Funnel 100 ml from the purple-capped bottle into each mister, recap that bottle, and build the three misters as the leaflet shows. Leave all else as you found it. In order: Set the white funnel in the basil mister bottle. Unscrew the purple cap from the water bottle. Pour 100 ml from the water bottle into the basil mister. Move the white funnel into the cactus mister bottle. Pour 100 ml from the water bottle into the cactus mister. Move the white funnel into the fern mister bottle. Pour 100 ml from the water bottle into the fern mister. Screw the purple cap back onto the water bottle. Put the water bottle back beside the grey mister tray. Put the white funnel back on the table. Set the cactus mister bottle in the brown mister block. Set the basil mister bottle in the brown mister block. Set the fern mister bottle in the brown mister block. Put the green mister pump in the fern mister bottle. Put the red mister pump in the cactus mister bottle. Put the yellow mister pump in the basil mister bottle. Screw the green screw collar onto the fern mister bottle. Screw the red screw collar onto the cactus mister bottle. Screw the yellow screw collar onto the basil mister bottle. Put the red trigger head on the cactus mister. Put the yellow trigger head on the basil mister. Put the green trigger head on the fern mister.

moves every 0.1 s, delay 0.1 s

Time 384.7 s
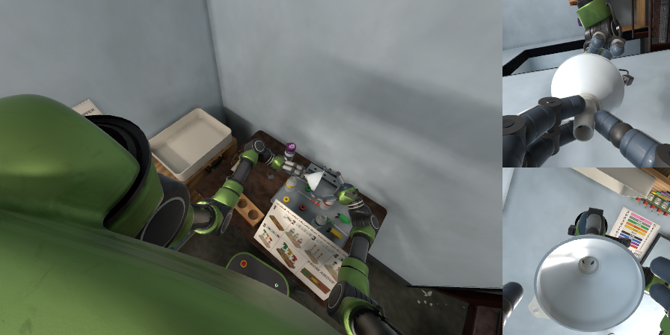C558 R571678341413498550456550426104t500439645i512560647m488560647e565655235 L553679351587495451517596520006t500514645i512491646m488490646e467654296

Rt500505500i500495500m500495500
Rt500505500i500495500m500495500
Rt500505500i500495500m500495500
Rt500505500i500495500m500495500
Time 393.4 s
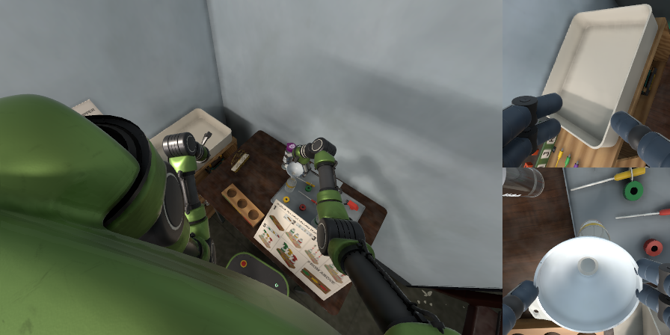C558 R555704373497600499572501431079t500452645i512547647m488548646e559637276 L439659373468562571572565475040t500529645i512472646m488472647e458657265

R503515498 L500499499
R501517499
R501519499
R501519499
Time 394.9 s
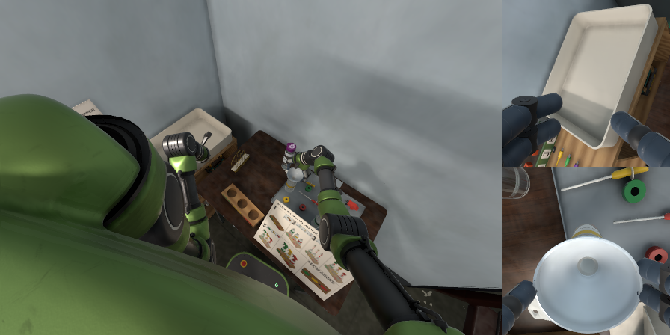C558 R557716372497600498572501430082t500450645i512548647m488550646e560634279 L439659373468563571572565475040t500529645i512472646m488472647e458657265

Rt500496500i500504500m500504500
Rt500488500i500511500m500511500
Rt500491500m500508500
Ri500507500
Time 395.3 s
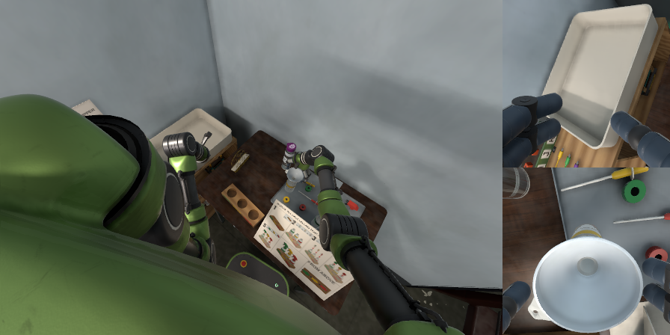C558 R557716372497600498572501430101t500440646i512558647m488559647e560634279 L439659373468563571572565475040t500529645i512472646m488472647e458657265

hold
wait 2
R500493498 L511502501500499499500t500509500i500491500m500492500
R501485498 L523506505499498498500t500517500i500483500m500483500
R502472496500500499500 L543510511498495495500t500517500i500483500m500483500
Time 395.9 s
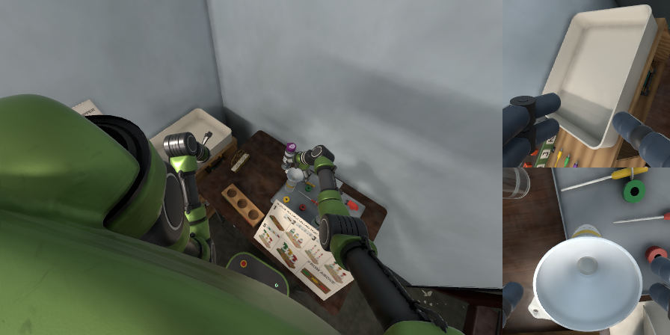C558 R557715372497600498572501430104t500439645i512560647m488559647e560635279 L441659374468563571572565475047t500533645i512469646m488469647e458657265

R505460492500499498500 L560513516496493492500
R515451479500498494500 L574514520494489489500
R527447463500497490500 L581515521492487487500
R539451447500496487500 L584513521492486485500
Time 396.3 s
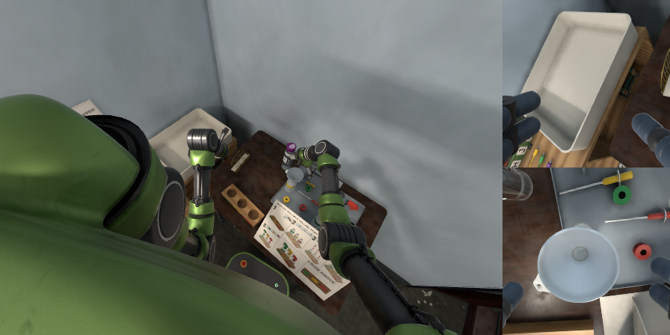C558 R559703369501600499573499432104t500439645i512560647m488559646e560639274 L459664379467569565579557479075t500547645i512455646m488454647e457658270

R547455435499496485500 L586513521491485484500
R551461429499496484500 L586512520491485484500
R554466425499496483500 L586512521491485484500
R555470424499495483500 L585513521491485484500
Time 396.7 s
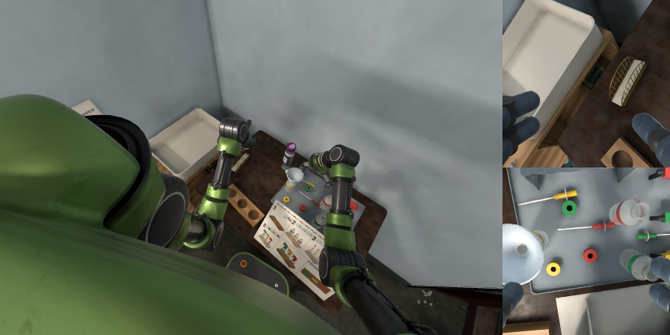C558 R573689351516599500575488435104t500439645i512560647m488560646e560648258 L485668387469579553590543489076t500547645i512454646m488454647e460657284

R555473423498495483500 L584515522491486484500
R555475423498495483500 L584516522491486484500
R556477423498495482500 L583517523492486484500
R556479423498495482500 L582519523492486484500
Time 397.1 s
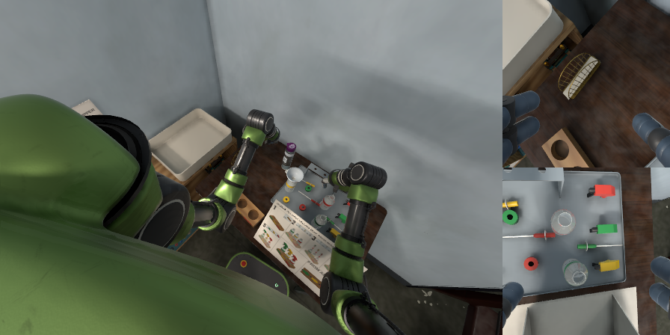C558 R591680327534594501575474439104t500439645i512560647m488560646e560654242 L511674394475588540596527501076t500547645i512454646m488454647e470653298

R556479423498495482500 L581522524492486485500
R556480423499495481500 L579527524492486485500
R556481422499495481500 L575531524493486485500
R556482422499495481500 L564537523493487486500
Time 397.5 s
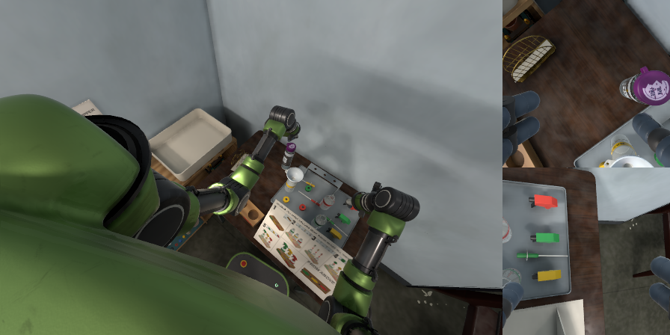C558 R612673301553585504571458443104t500439645i512560647m488560646e555657223 L540683402485595527598511516076t500547645i512454646m488454647e484644313

R556482422498495481500 L551541521494489488500
R556481423498495481500 L533537517496492490500
R555480423498495482500 L517530511498495493500
R555479424499496483500 L506519507
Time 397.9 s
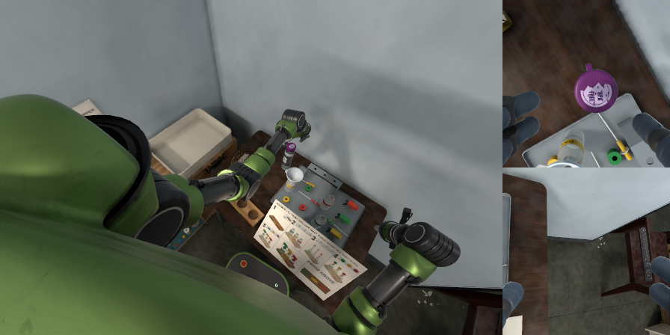C558 R628668280566575506566446447104t500439645i512560647m488560646e549658215 L553694408492598520597503525076t500547645i512454646m488454647e490637320

R552479427499496485500
R544481438499498489500
R534484453499499492500
R522489471
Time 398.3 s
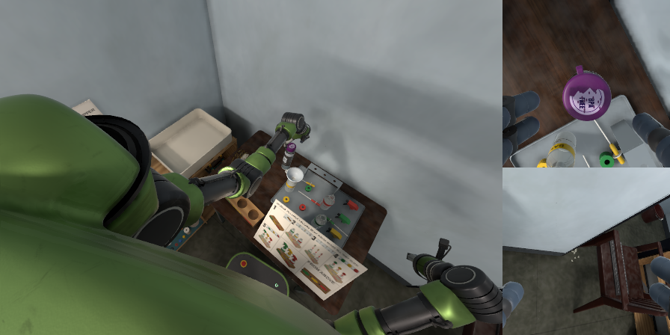C558 R644661259576565509559437450104t500439645i512560647m488560646e544657214 L555697409494598520596500527076t500547645i512454646m488454647e491635322

hold
R504498493
hold
hold
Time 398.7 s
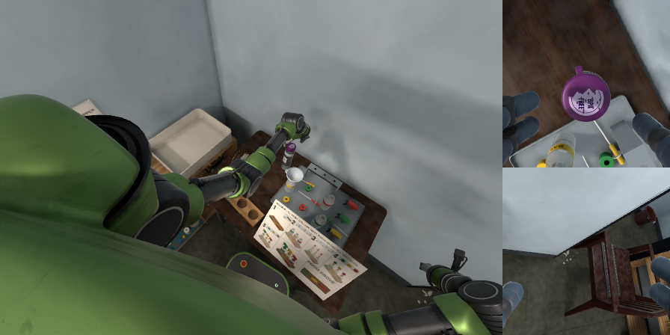C558 R648659254578562509558435450104t500439645i512560647m488560646e545657215 L554697409494598520596500526076t500547645i512454646m488454647e491635322

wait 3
R499500500 L499500499
hold
R498499500
hold
hold
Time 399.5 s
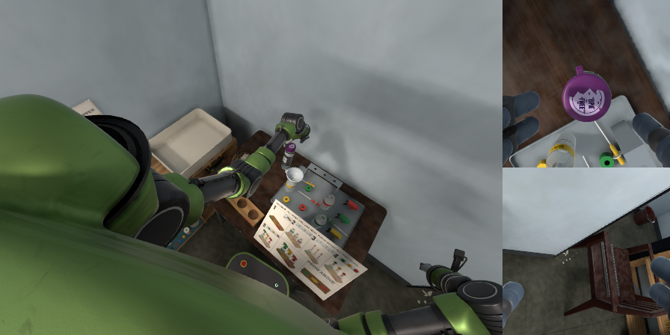C558 R648659254578562509557435450104t500439645i512560647m488560646e545657215 L554698409494598520596500526076t500547645i512454646m488454647e491635322

hold
L498505501500499500500
L498513502500498500500
L498523505500496500500
L498529506500495500500
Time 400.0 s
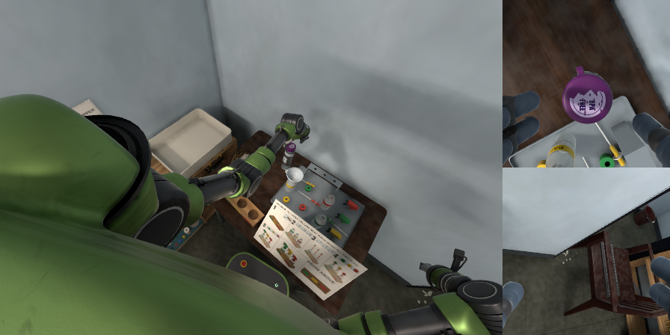C558 R648659254578562509557435450104t500439645i512560647m488560646e545657215 L554699409494598520596500527076t500547645i512454646m488454647e491635323

L498526506
L498519504
L498510502
hold
